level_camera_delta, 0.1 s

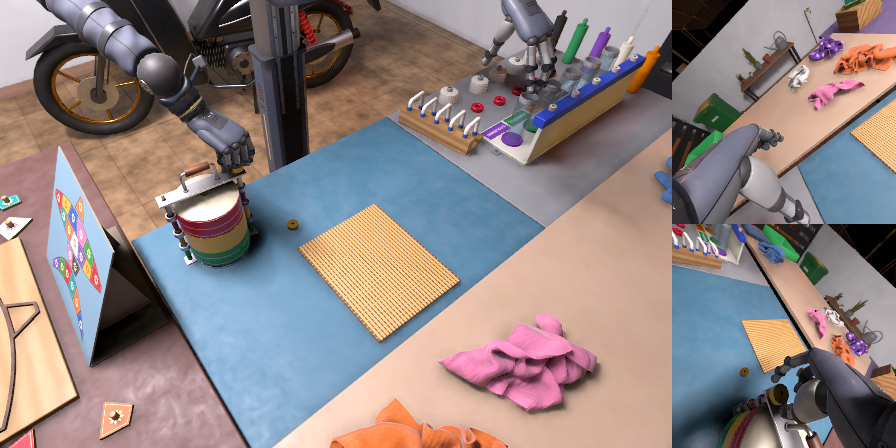R -207 590 664, 0 100 0, 96 0 -29, 9, tips -1 30 125, 32 63 125, 7 45 69, -10 42 62, -22 41 56. L 341 425 747, 0 100 0, -56 0 83, 96, tips 15 12 123, 21 -106 124, 4 -106 125, -13 -107 122, -28 -104 102. Base. Camera 818, 1 76 65, 100 -1 0

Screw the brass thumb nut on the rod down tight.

R500500500500500500491t509514499i493486496m500500499r500500499l500500500 L500500500 B500500500
